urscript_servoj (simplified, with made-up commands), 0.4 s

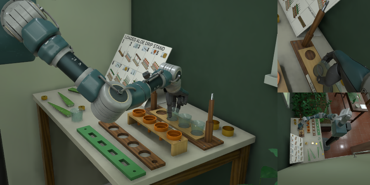R joints 38 37 -42 84 55 -58 -9, 609 -147 50, 0 0 -100, 81 59 -1, 46, tips 15 15 124, 24 76 126, 6 75 125, -10 43 56, -22 42 51. Torso joints 770. Base. Camera -91 -1174 595, 43 83 -35, 89 -46 1
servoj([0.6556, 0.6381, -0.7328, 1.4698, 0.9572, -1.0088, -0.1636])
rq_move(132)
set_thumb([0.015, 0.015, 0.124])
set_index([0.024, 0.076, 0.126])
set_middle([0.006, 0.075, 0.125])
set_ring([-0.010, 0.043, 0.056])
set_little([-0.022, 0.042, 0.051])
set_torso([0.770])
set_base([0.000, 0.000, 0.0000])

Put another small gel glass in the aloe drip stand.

servoj([0.6564, 0.6389, -0.7325, 1.4702, 0.9575, -1.0106, -0.1630])
rq_move(116)
set_thumb([0.015, 0.011, 0.124])
set_index([0.024, 0.079, 0.125])
set_middle([0.006, 0.079, 0.126])
set_ring([-0.011, 0.043, 0.056])
set_base([0.000, 0.000, 0.0002])
